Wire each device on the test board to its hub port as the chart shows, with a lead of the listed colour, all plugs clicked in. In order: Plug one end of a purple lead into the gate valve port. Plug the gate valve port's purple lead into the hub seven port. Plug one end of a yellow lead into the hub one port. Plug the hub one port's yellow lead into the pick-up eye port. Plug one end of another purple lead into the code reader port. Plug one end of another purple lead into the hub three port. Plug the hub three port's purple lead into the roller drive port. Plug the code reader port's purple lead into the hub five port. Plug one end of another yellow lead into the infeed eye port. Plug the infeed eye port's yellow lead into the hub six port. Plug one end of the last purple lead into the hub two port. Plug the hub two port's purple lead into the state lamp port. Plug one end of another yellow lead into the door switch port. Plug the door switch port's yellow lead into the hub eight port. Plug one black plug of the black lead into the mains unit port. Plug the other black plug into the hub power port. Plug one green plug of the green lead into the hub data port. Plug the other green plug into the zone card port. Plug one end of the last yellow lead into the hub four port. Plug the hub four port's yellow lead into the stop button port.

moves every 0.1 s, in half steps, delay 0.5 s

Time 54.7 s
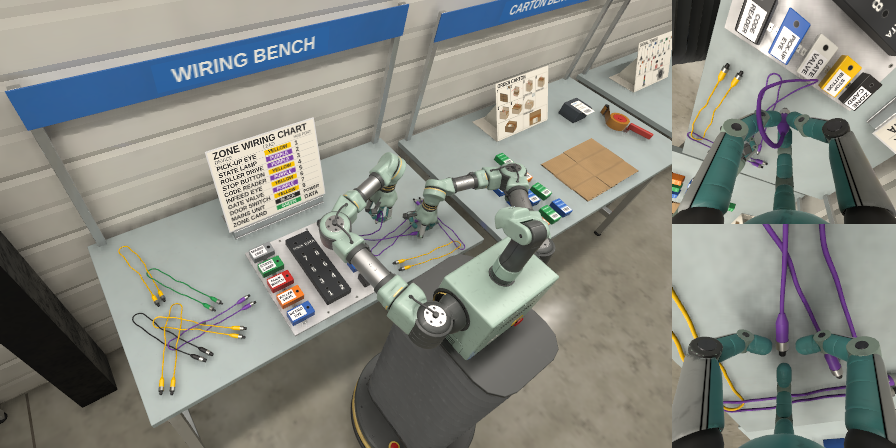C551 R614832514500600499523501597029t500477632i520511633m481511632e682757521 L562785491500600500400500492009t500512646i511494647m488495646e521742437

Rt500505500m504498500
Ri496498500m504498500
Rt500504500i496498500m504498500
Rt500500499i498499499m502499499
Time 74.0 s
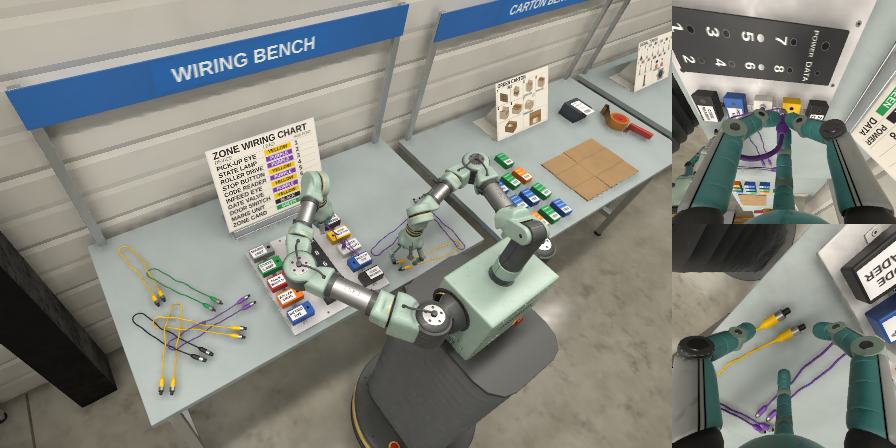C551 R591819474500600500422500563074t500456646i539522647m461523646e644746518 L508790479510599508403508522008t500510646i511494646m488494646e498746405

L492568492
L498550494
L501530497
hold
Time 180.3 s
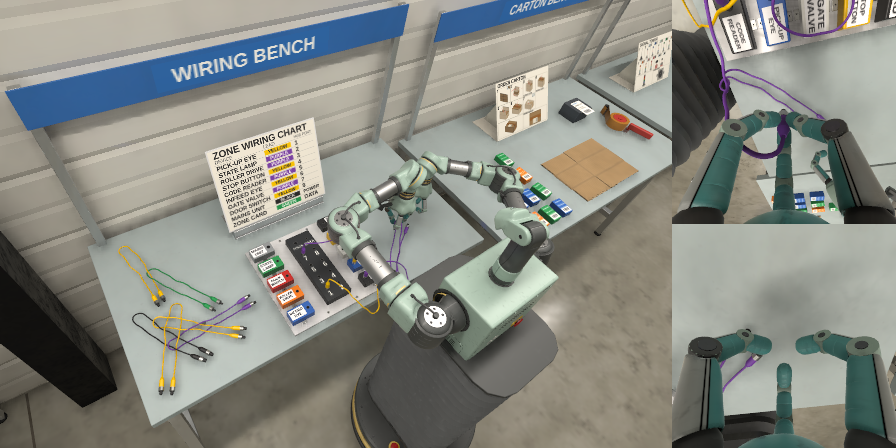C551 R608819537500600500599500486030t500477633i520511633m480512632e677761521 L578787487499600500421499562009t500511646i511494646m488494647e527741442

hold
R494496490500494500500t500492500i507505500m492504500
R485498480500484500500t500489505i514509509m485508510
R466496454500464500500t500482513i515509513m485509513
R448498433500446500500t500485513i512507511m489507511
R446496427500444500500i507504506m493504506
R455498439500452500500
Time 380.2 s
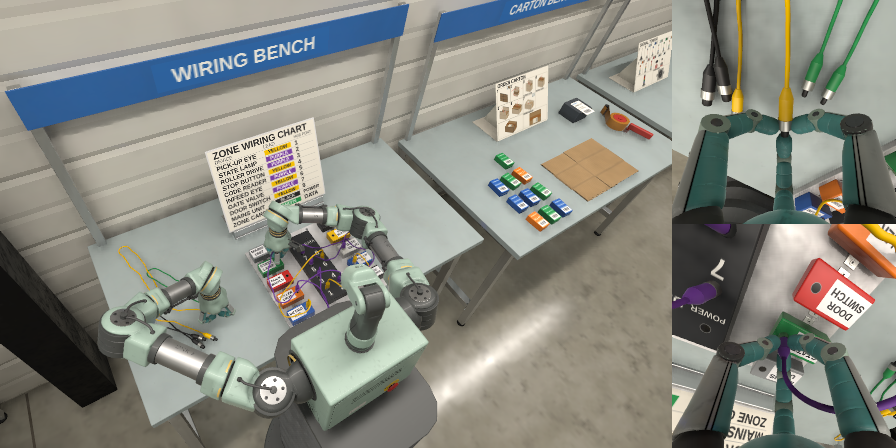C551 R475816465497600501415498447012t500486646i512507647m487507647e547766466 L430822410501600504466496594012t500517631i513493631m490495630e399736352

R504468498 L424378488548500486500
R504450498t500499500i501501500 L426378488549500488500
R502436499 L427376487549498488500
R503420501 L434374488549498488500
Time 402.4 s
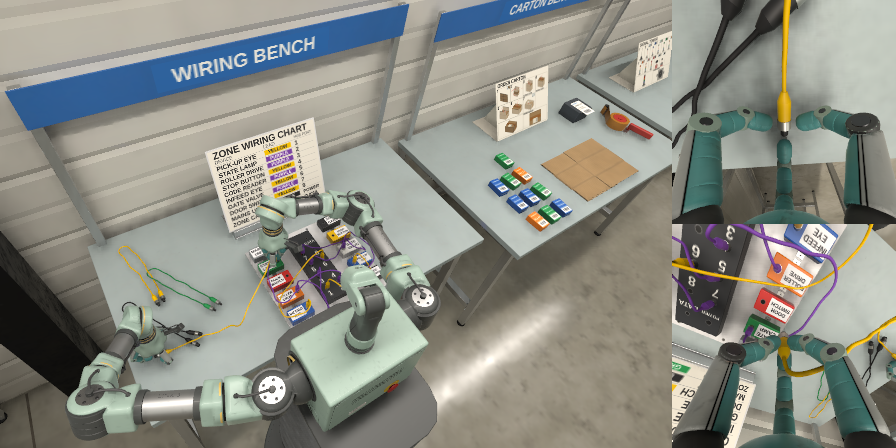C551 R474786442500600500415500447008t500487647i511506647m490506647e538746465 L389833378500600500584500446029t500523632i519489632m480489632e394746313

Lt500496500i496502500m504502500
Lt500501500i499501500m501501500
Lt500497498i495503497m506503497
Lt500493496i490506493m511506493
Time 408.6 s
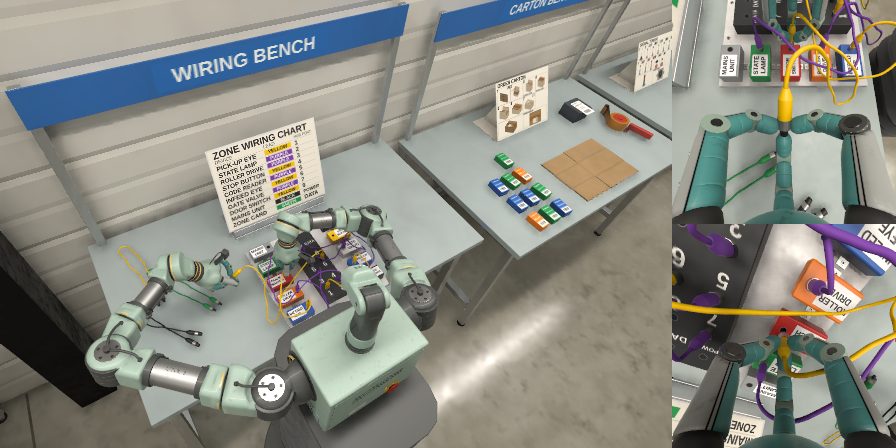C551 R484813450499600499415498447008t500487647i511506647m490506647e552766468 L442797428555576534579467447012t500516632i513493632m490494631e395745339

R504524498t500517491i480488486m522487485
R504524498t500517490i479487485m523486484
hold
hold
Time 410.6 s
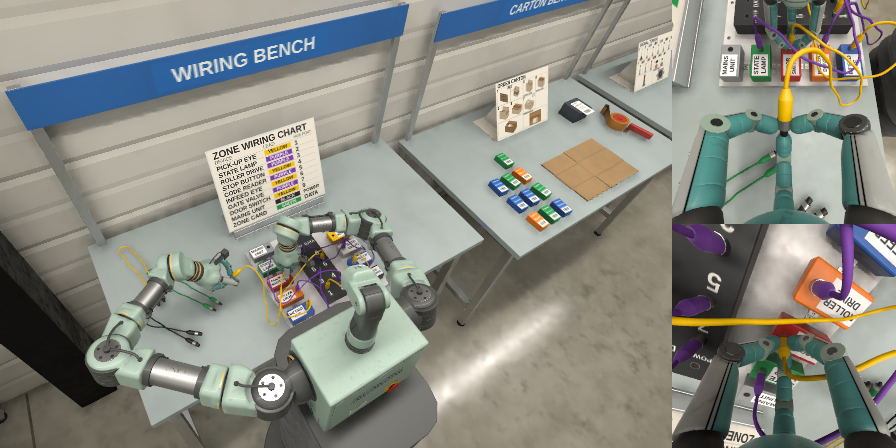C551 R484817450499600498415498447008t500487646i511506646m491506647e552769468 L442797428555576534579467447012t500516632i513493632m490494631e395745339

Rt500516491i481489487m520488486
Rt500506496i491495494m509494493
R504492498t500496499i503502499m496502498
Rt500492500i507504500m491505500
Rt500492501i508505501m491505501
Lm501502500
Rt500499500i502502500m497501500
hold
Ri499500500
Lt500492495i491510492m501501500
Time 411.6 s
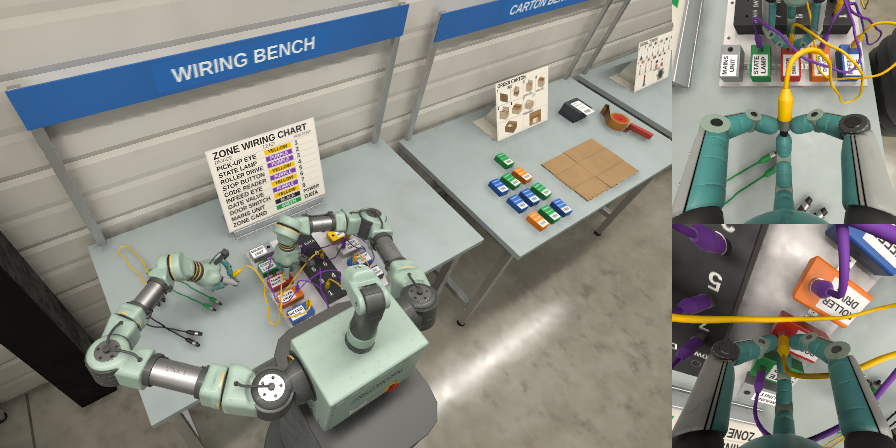C551 R484816450498600499415498447022t500480646i516509646m484509646e552768468 L442797428555576534579467447012t500516632i513493632m490494631e395745339

Lt500493496i493508494m500501500
Rm501500500
Li492509493
R502496499 Lt500493495
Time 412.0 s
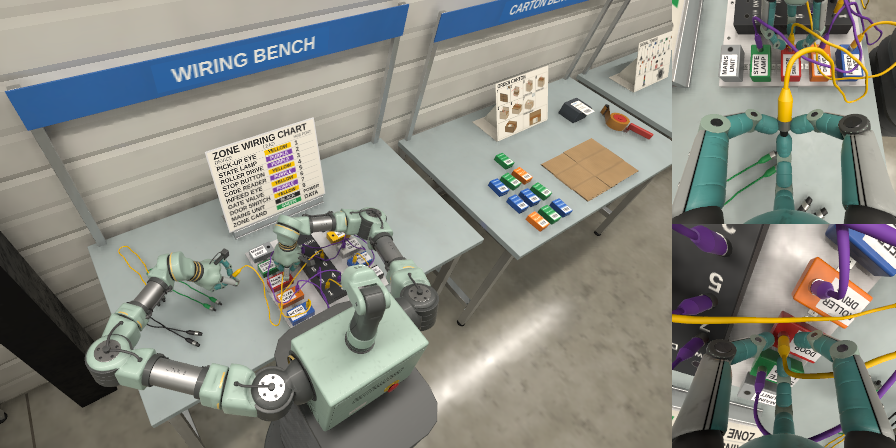C551 R484816450498600499415498447027t500479646i518511646m481510646e552768468 L442797428555576534579467447013t500516632i513493632m489494632e395745339

R502488499
R502474499
R502458499
R504444498
R504428498
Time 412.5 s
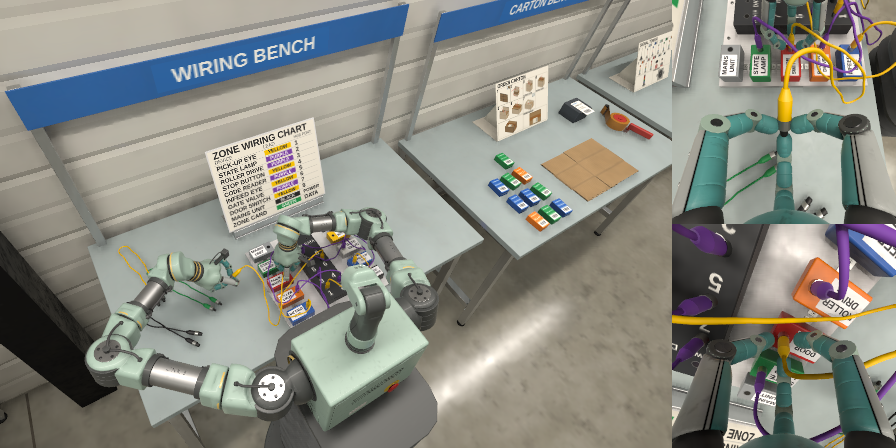C551 R484816450498600498415498447026t500479646i518511647m482510646e553768468 L442797428555576534579467447013t500516632i513493632m489494633e395745339

R504414498
R499408498500492504500
R496408495497478508500
R488420492495452515500t500496500i504502499m496502500 Lm502500499
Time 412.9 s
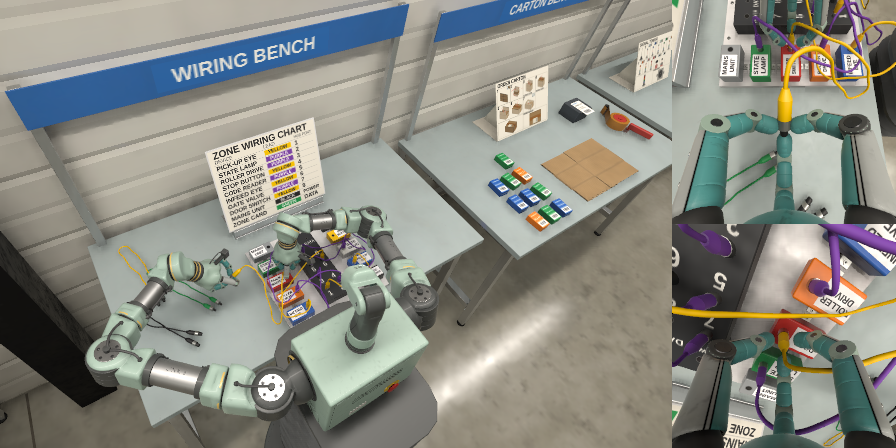C551 R484813450498600499415498447026t500479646i518511647m482510646e552767468 L442797428555576534579467447013t500516632i513493632m489494633e395745339

R480438489495424524500i504502500
R472452485494402533500
R467462483497388540500
R464466482501384545500
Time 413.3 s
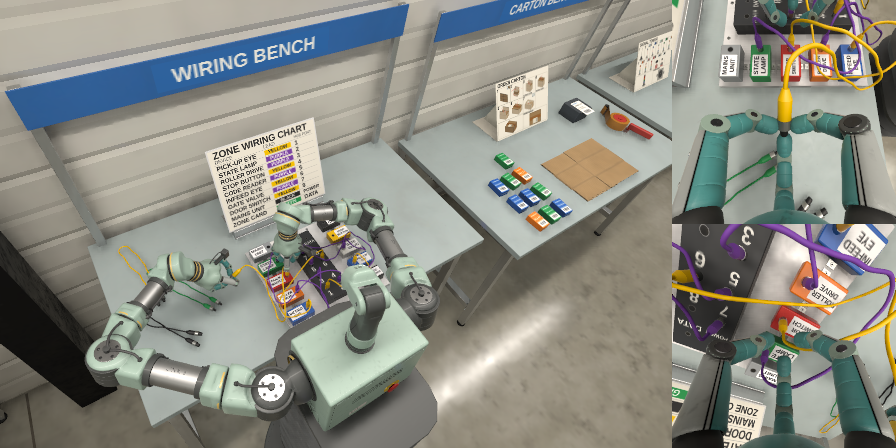C551 R484799450497600498417496445026t500479646i518511647m482510646e551756469 L442797428555576534579467447013t500516632i513492632m489494633e395745339

R464468482507382549500
R466470481513384553500
R466470481517384558500
R466470480523386560500
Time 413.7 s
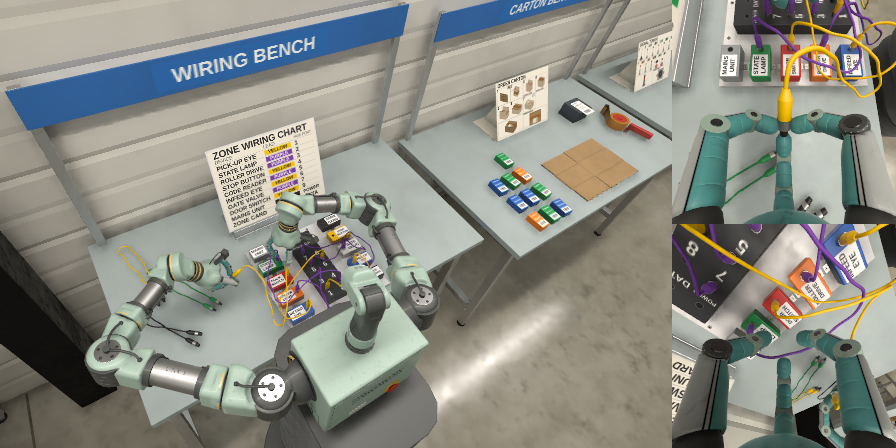C551 R479791448485599491450485415034t500475646i522513647m478512646e553753470 L442797428555576534579467447013t500516632i513492632m489493632e395745339

R464468482528390562500
R464470480533392564500
R464468480537396567500
R464470480542400571500
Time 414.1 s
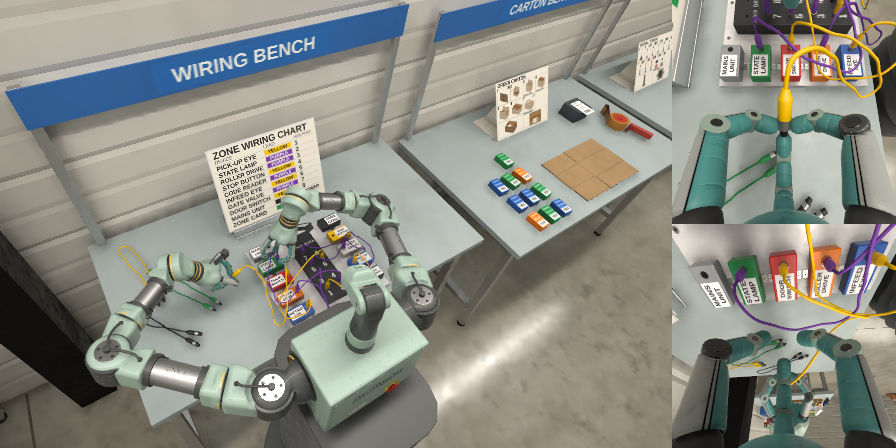C551 R473786445468593481513485402034t500475646i522513647m478512646e556755471 L442797428555576534579467447013t500516632i513492632m489493632e395745339

R464470480546404574500
R464476480551408576500
R464484480554412577500
R466496480557418580500e504562488
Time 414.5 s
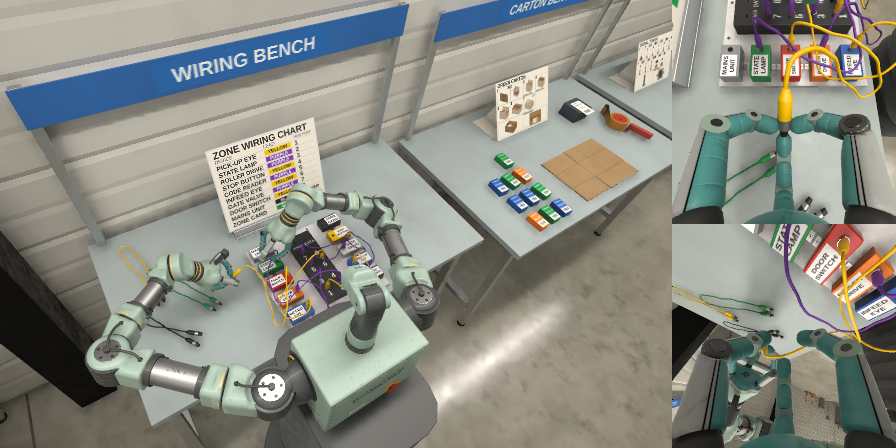C551 R468782442454585472561507421034t500475646i522513647m478512646e558757471 L442797428555576534579467447013t500516632i513492632m489493632e395745339

R467510479559424579500e502572484
R472516479554436573500
R478516483545452557500 Lm501502499
R486510488531468539500
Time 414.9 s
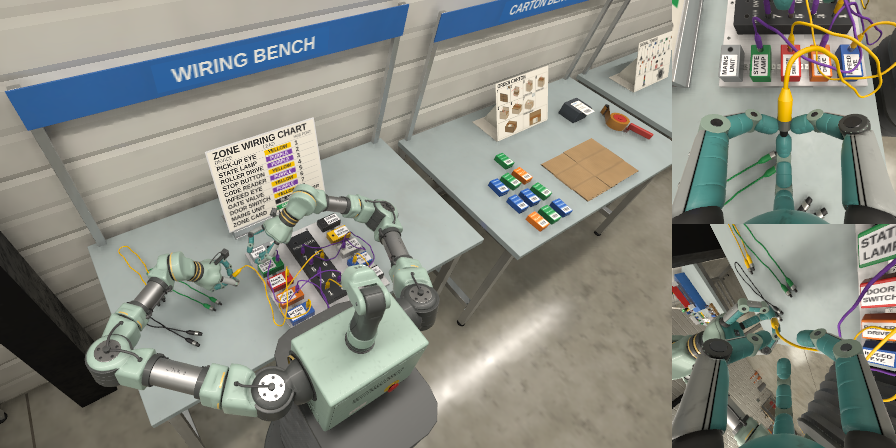C551 R460777439439570463579555473034t500475646i522513647m478512646e560763471 L442797428555576534579467447013t500516632i513492632m489493632e395745339

hold
R498500496
R501498497502498504500
hold
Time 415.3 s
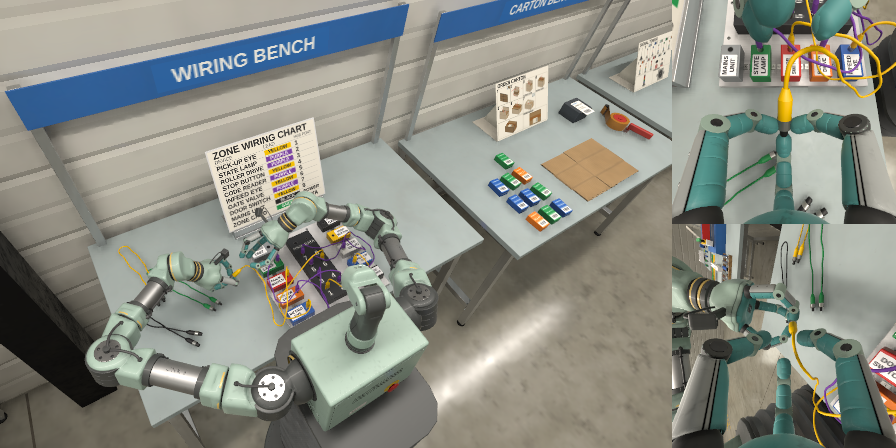C551 R455779436429556456554582518034t500475646i522513647m478512646e561773468 L442797428555576534579467447013t500516632i513492632m489494632e395745339

hold
R499500498
R496504495503500497500
R485514489506502493500
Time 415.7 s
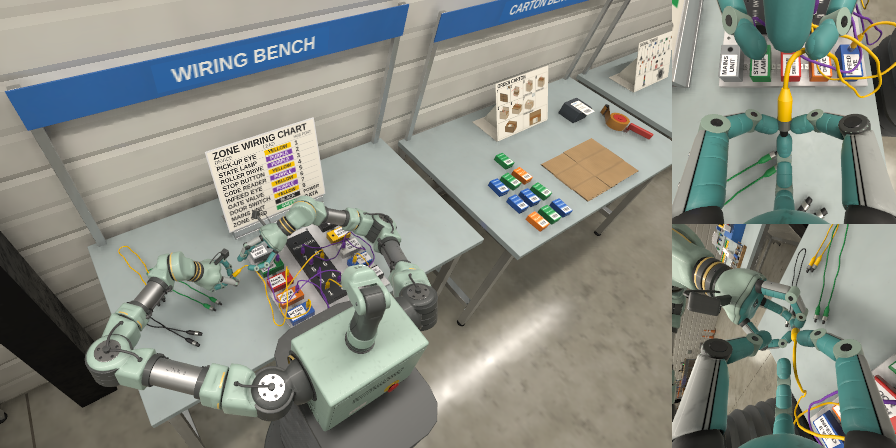C551 R454780435428553455544585528034t500475646i522513647m478512646e561775468 L442797428555576534579467447013t500516632i513492632m489494632e395745339

R475524482508502488500
R470534480509502485500 Lt500493496
R471538482509502485500
R479538485 Lm502501499
R486534488
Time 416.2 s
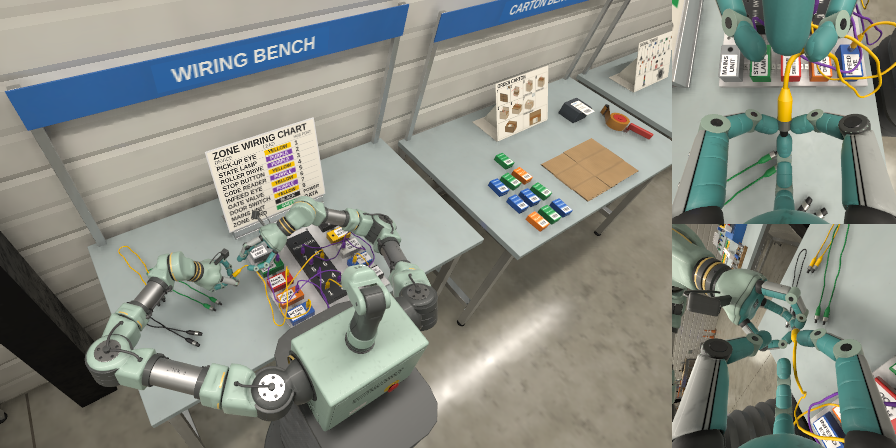C551 R453780435428552455544585528034t500475646i522513647m478512646e561776468 L442797428555576534579467447013t500516632i513492632m489494632e395745339

R494526492
R498518496
R501510497
hold
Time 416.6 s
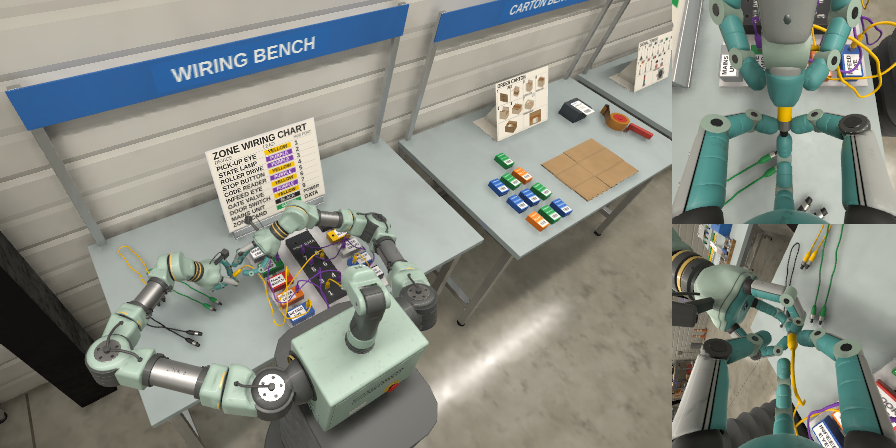C551 R448786432431560458551580532034t500475646i522513647m478512646e554774467 L442797428555576534579467447013t500516632i513493632m489494632e395745339

hold
Rt500504500i496498500m503499500
Ri495497500m504498500
Rt500504500
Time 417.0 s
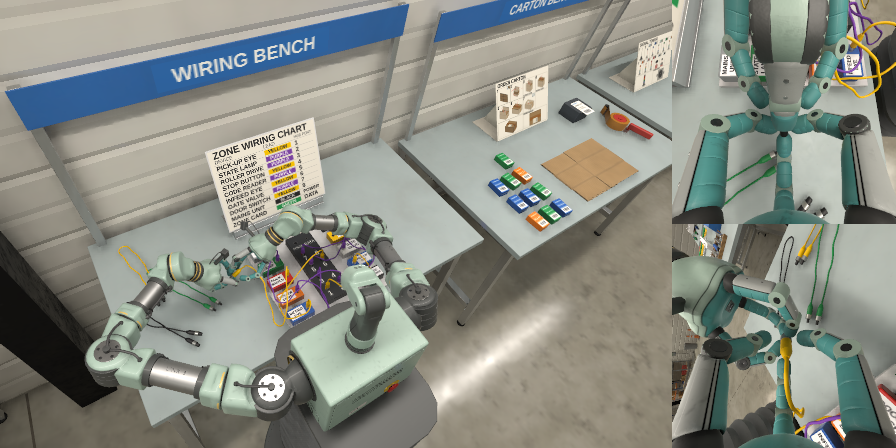C551 R447790431432561459552579532034t500475646i522513647m478512646e553775466 L442797428555576534579467447013t500516632i513493632m489494632e395745339

Rt500504500i495497499m503498500
Rt500504500i495497500m503498500
Rt500504500m503498500
Rt500504500i496498500m504498500
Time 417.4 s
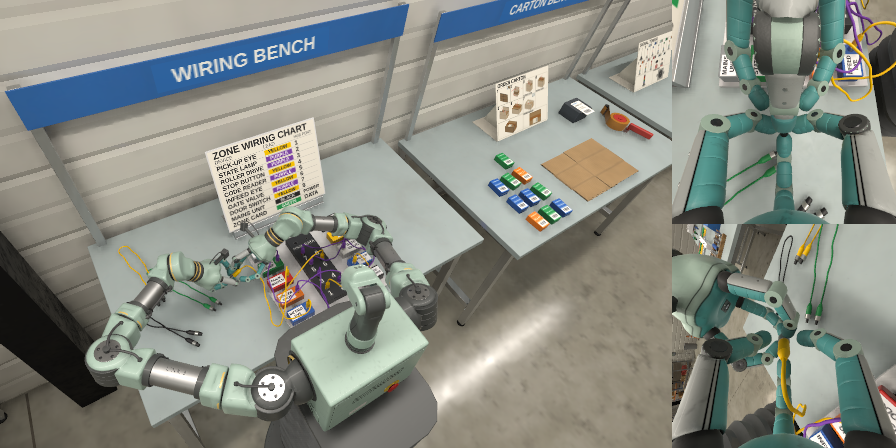C551 R447791431432561459552579532033t500476646i522512647m479512646e553776466 L442797428555576534579467447013t500516632i513493632m489494632e395745339

Rt500504500i495497500m504498500
Rt500504500m504498500
Rt500504500i495497500m504498500
Rt500501500i500500499m502499500
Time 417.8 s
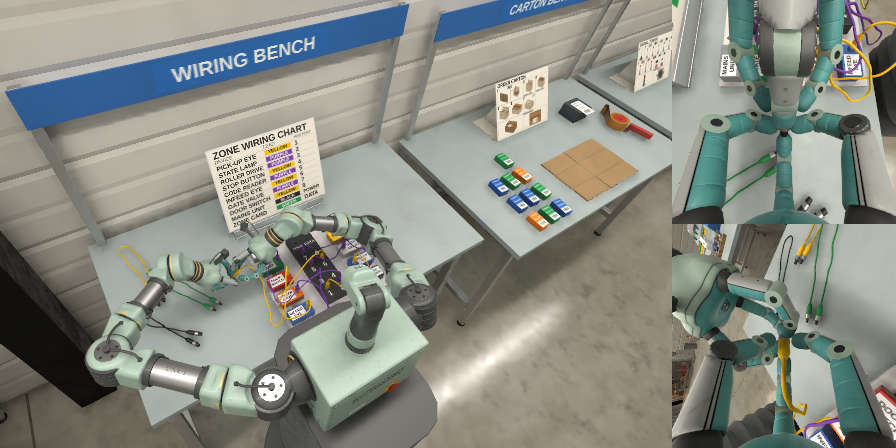C551 R447791431432561459552579532020t500482646i515509647m483510646e553776466 L442797428555576534579467447013t500516632i513492632m489494632e395745339

Rt500507497i490494495m508495496
Rt500513493i482489489m517490490
Lm502501498
hold
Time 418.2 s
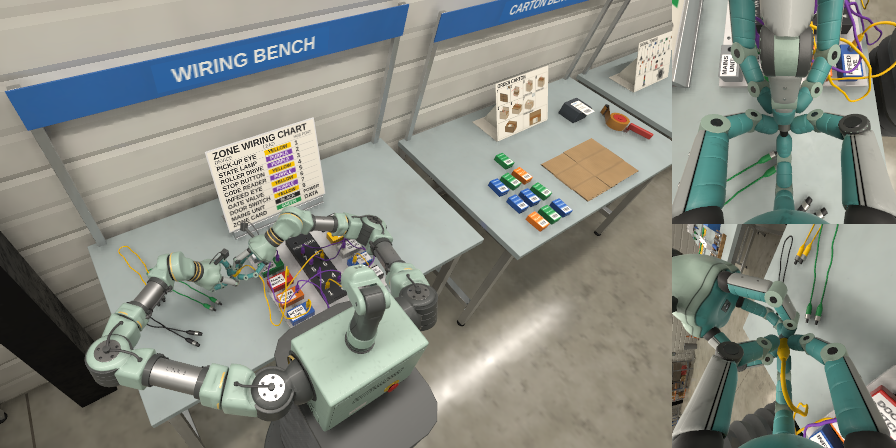C551 R447791431432561459552579532012t500486647i511507647m487508647e553776466 L442797428555576534579467447013t500516632i513492632m489494632e395745339

hold
hold
hold
Li492510492m503501498
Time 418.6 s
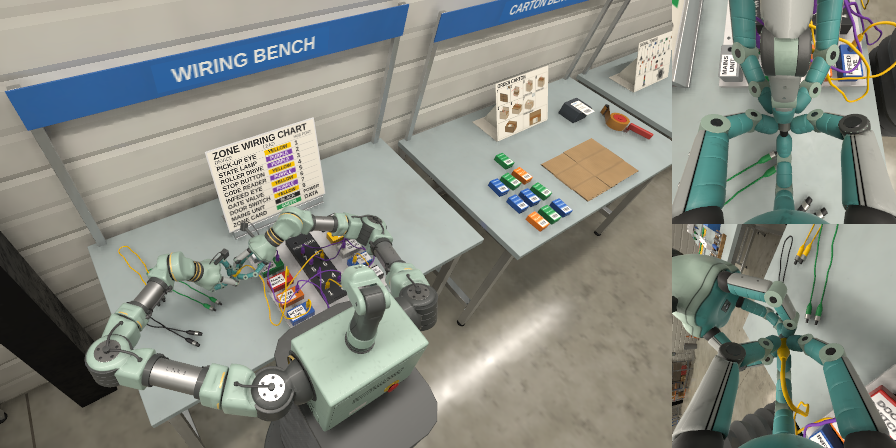C551 R447791431432561459552579532009t500488646i510506647m488507647e553776466 L442797428555576534579467447013t500516632i513493632m489494632e395745339

hold
hold
Lt500492495i491510492
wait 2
Lt500496498i495505496m501501499
Lt500501500i499500500m501500500
Lt500502500i501499500m499499500
Lt500503500i503499500m498498500
Lt500503500i504498500m496498500
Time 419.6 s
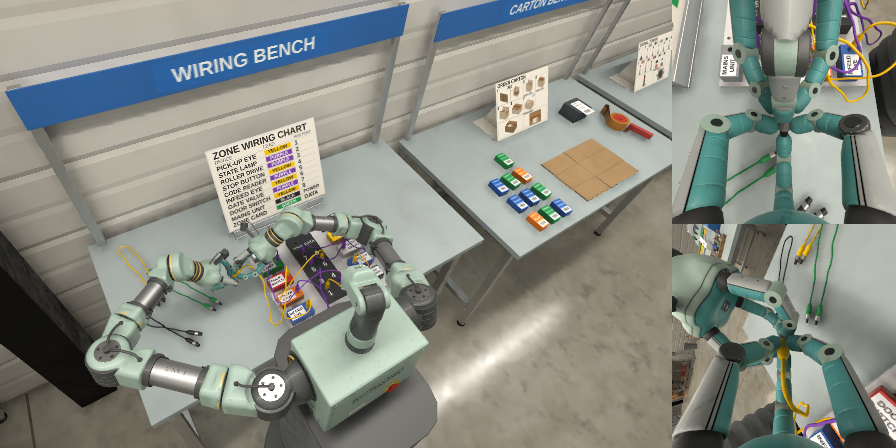C551 R447791431432561459552579532009t500488646i510505647m488507646e553776466 L442797428555576534579467447013t500516632i513493632m489494631e395745339

Lt500506500i506497500m493496500
hold
Lt500503500m495497500
Lm497499501
Li500500501
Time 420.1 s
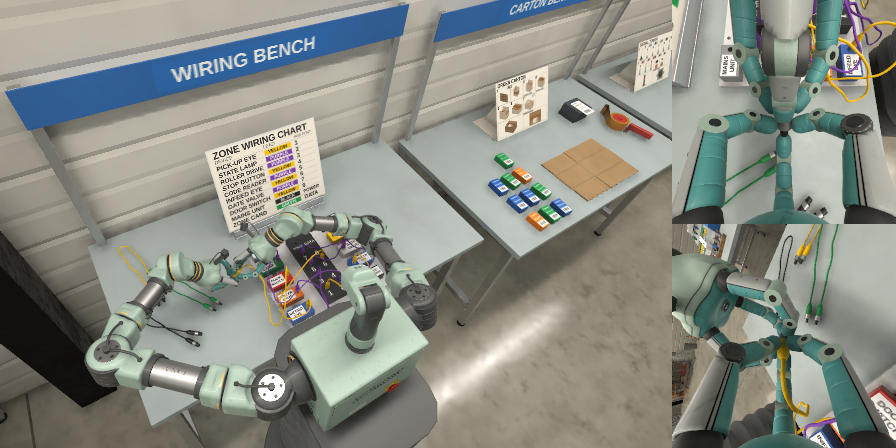C551 R447791431432561459552579532009t500488646i510505647m488507646e553776466 L442797428555576534579467447016t500518632i514491632m488493632e395745339

hold
hold
hold
hold
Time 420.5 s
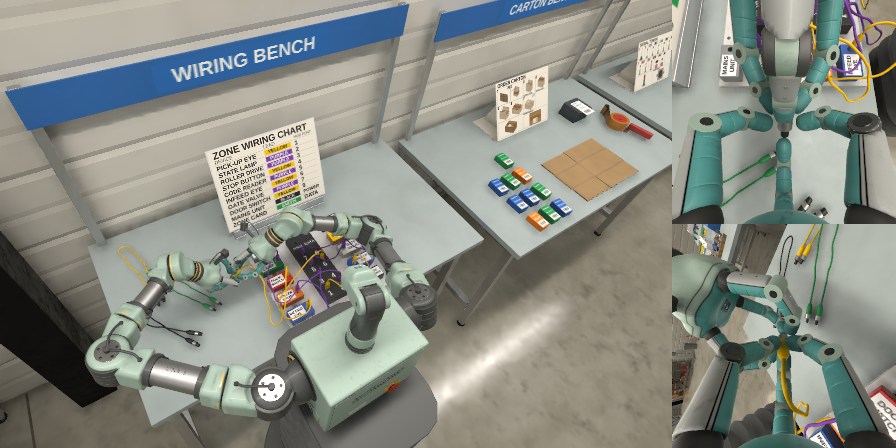C551 R447791431432561459552579532009t500488646i510505647m488507646e553776466 L442797428555576534579467447030t500524632i520488632m481489632e395745339

L498496496
L492494492
R510492502 L479492481499498503500
R519486509499502498500 L461492464494496507500
R539480525497508488500 L442498438485492515500t500508501i508496500m493495500
R563478543493518473500 L425508412472486527500t500511505i515492509m485491509
R590482565487534453500 L416522392461480538500t500517513i515491512m485491512
R611488586482548436500 L412534381455474547500t500515513i512493511m488493511e501454450
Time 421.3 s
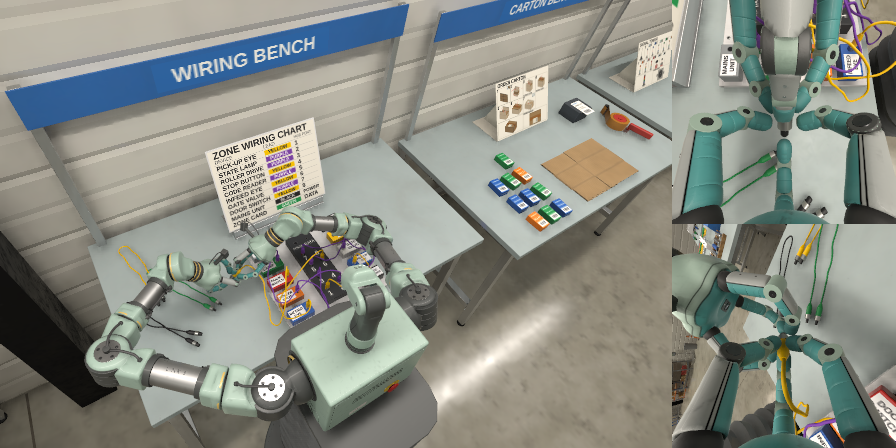C551 R447791431432561459552579532009t500488646i510505647m488507646e553776466 L441797427555576534579467447030t500524632i520489633m480489633e395745338

R626496599482562425500t500514493i481490488m518490489 L417552383452470552500i507496506m493496506e503458464
R631498606484572420500t500515492i479488486m520489487 L423576393454468556500e503472486
R633502607490580420500t500517491i477487484m521488486 L437590411457470553500t500501500
R632502610496584422500 L453590433465474545500
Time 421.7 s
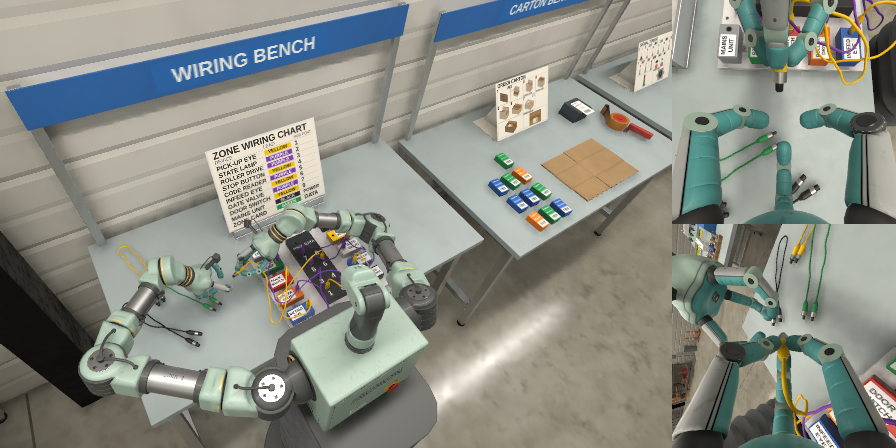C551 R452789435435565461559576528009t500488646i510505647m488507646e558770469 L432798418547583530583470454050t500532635i529483638m471483638e394741329

R632502610502588426500 L471570456475482534500
R632502610508590430500i478487484 L485542474485490521500
R626508601513586438500 L495520487
R613520590517574447500
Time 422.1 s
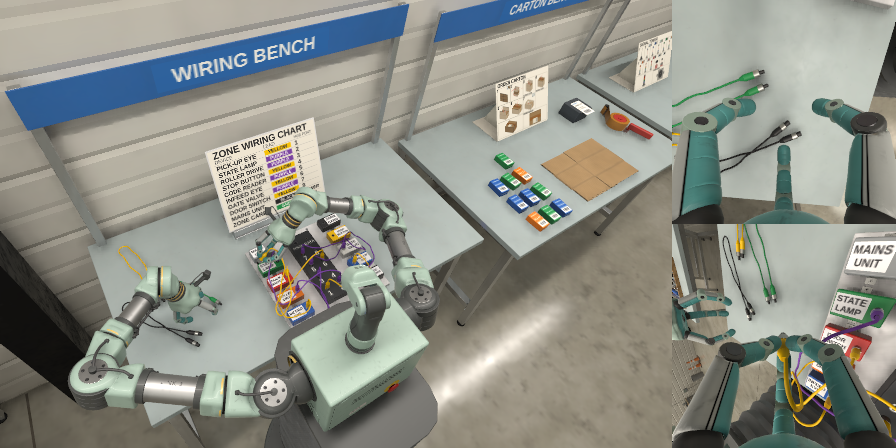C551 R471789450453584473587549499008t500488646i509505647m488507646e567756473 L419807400520597513595485473074t500545647i539478646m461477646e394736324

R590540571514556462500
R564560549509534475500
R541574531505518487500
R524578516t500512494i484491490m516491491
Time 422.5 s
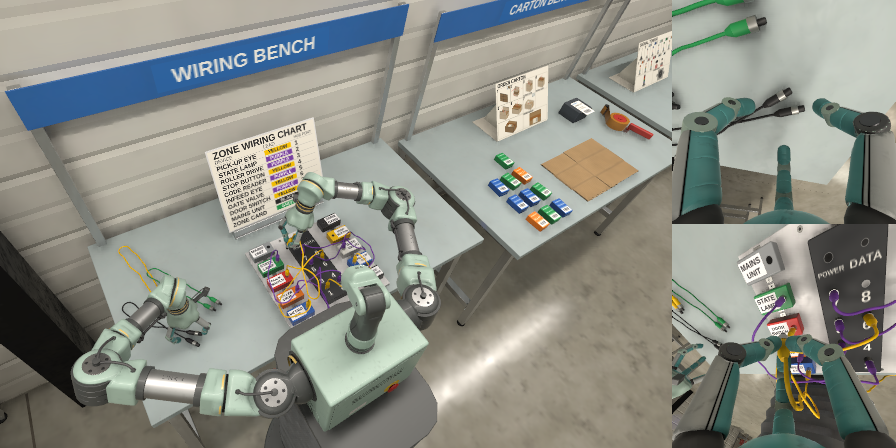C551 R491790468480597489589513457008t500488646i509505647m488507646e573744473 L413818393502600501599499484074t500545646i539478647m461477646e394737327

R514568507
R507550501
R504530500t500512494
R502514499
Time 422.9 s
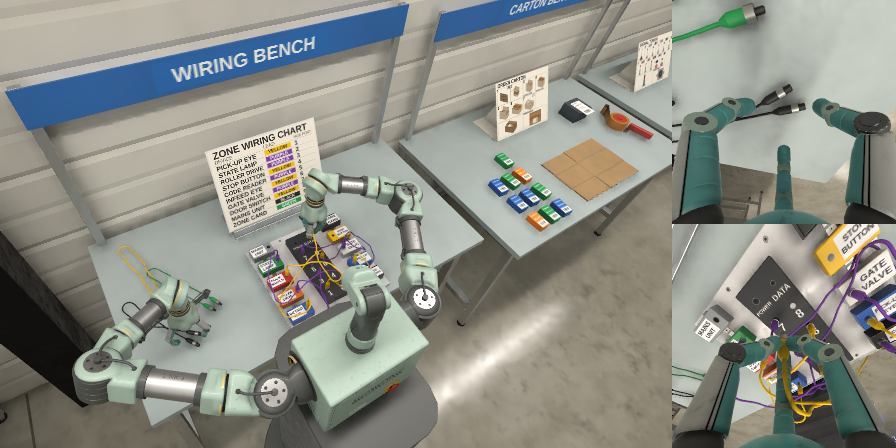C551 R504795478497600498575501434008t500488646i509505647m488507646e576742473 L413819392501600500599499484074t500545646i539478647m461477646e394737328

hold
hold
hold
hold
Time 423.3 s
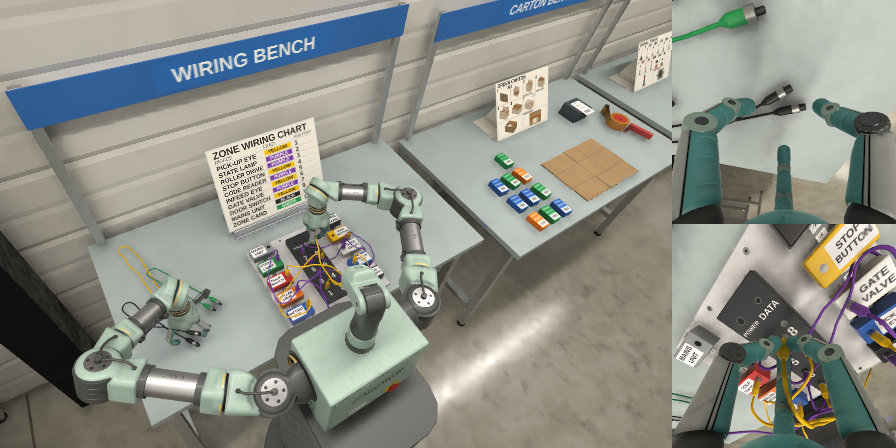C551 R507806481500600499573500431008t500488646i509506647m488507647e578748473 L413819392501600500599499484074t500545646i539478647m461477646e394737328

hold
hold
hold
L505498502
R502500499 L508502510
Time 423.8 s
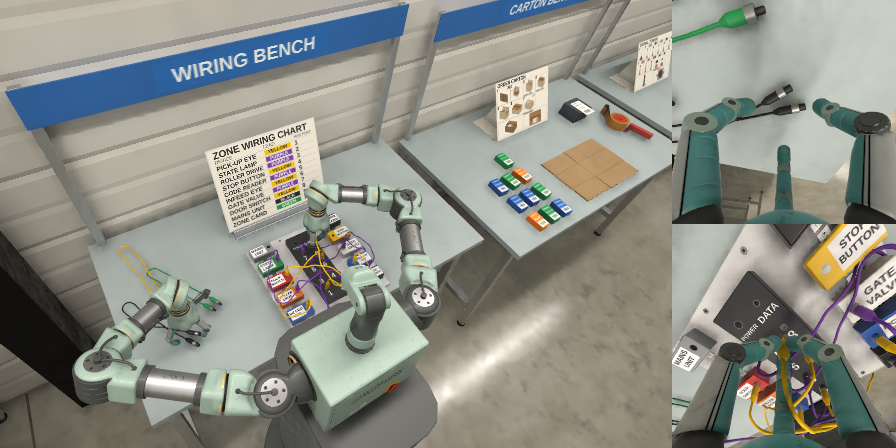C551 R507808481500600500573500431008t500488646i509506647m488507647e578749473 L413819392501600500599499484074t500545646i539478647m461477646e394737328

R502506499 L517508525500498500500
R503514501497500499500 L525516539
R504520500 L532524552
R504524500495500498500 L534530555500498500500
R504524498 L527536545
R502524499 L519540531501498502500
R501522497498500501500 L511538515
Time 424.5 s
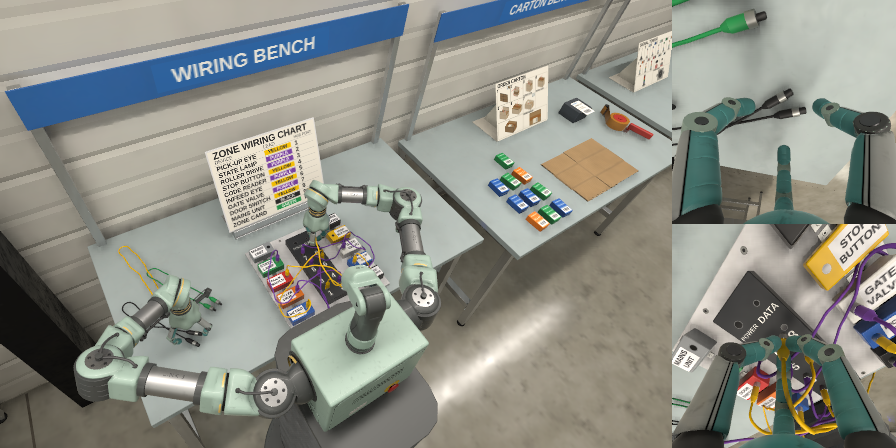C551 R507809481500600499573500431008t500488646i509506647m488507647e578749473 L414820395501600500599499485074t500545646i539478647m461477646e395737331

R501522497 L506534504
R501520497 L501524491
R504522498i483490489m517491490 L495514483
R504524498t500514492i481489487m519490488 L491506473
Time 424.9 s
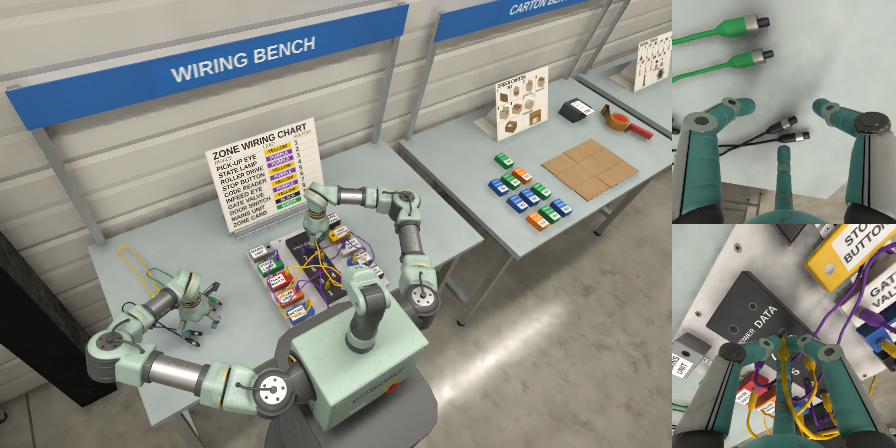C551 R508813481501600497573497431008t500488646i509506647m488507647e577752473 L418825403501600499599499486074t500545646i539478647m461477646e396740341

R501524497t500516491i479488485m521488486 L489502468
R503524497t500517491i478487485m522488486 L492500471
Rt500516491 L495498476
R504516498
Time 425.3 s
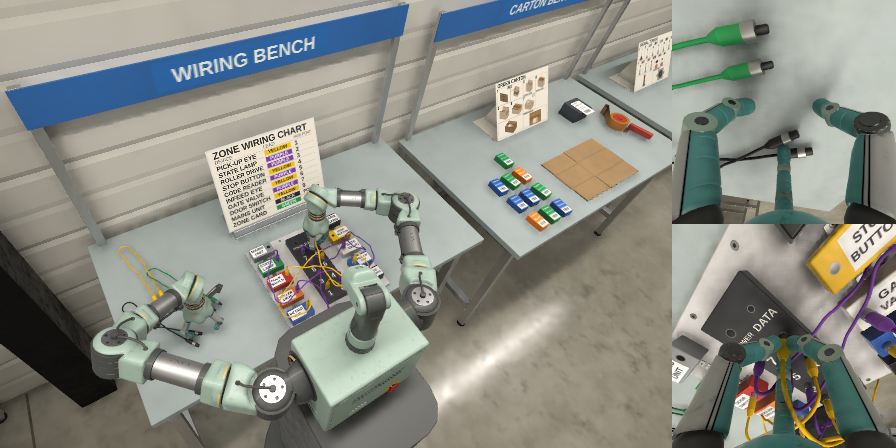C551 R507815481500600497573498431008t500488646i509506647m488507647e577753473 L419830403500600500599500486074t500545646i539478647m461477646e396743343

hold
hold
hold
L500498500t500493493i493504491m508505490
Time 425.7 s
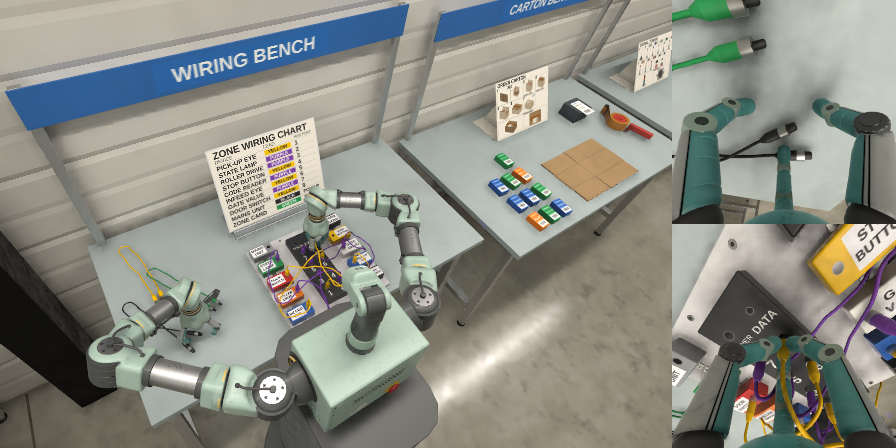C551 R507817481500600497573498431008t500489646i509506646m488507646e577754473 L417831399500600500599500486074t500545646i539478647m461477646e395743339

L500500500t500489490i490506487m511507486
Lt500488488i489506488m511506488
Lt500490492i490505493m510505494
Li491505498m508505499
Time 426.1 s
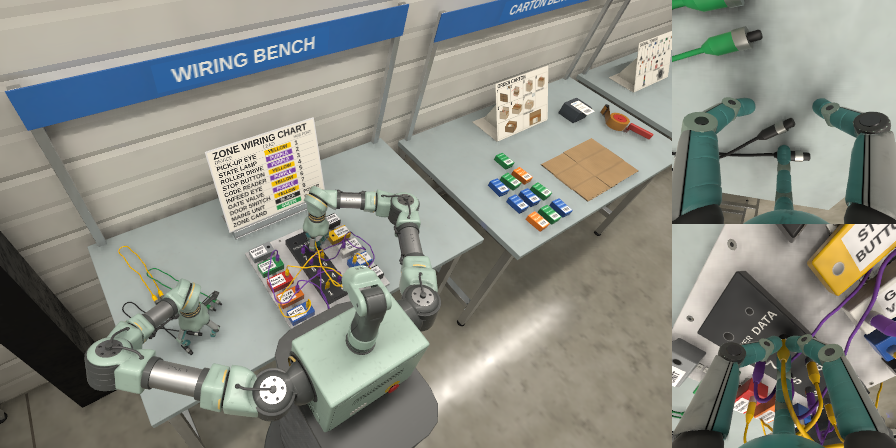C551 R507817481500600497573498431008t500489646i509506646m488507646e577754473 L417830398500600500599500486074t500545646i539478647m461477646e395743337

Lt500496498i495503499m505503499
Lt500497500i496502500m503502500
Li499501500m501500500
Lt500501500i495503498m505503498
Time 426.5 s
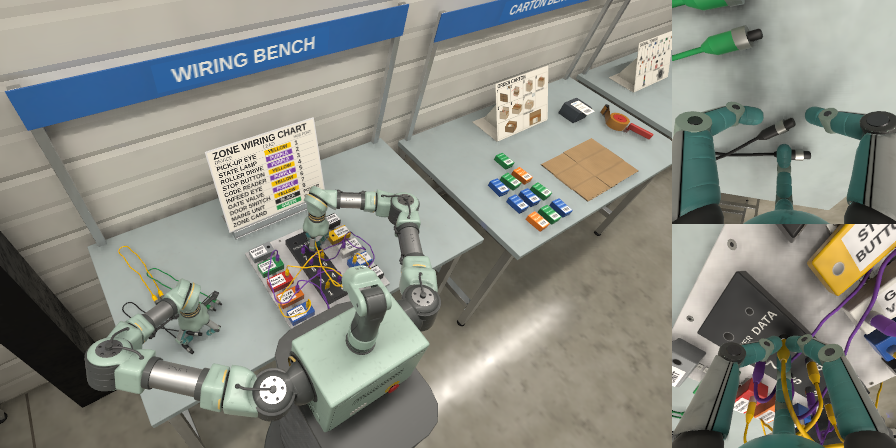C551 R507817481500600497573498431008t500489646i509506646m488507646e577754473 L417831397500600500599500486048t500532635i528484634m473484633e395743337

Lt500497500i499501500m501500500
Lt500496498i496502498m504502498
L502498499t500497500i501499501m498499501
Lt500499500
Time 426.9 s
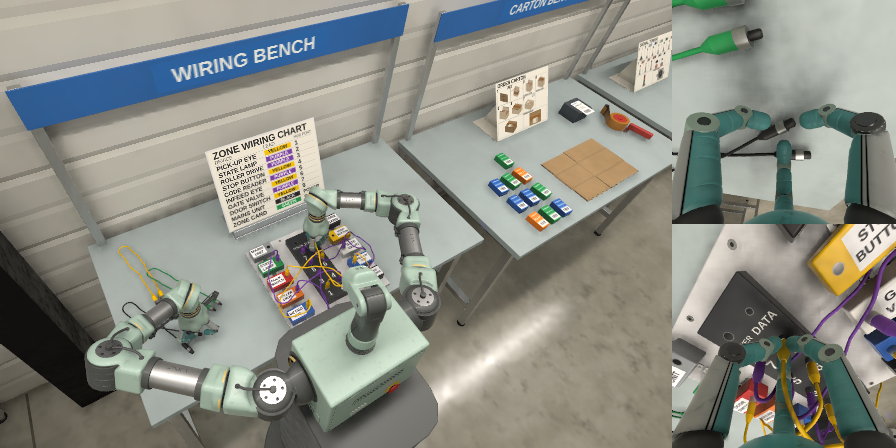C551 R507817481500600497573498431008t500489646i509506646m488507646e577754473 L417831397500600500599500486033t500526633i521488633m479488633e395743337

L502500499i502499501m498499501
hold
hold
L502500499
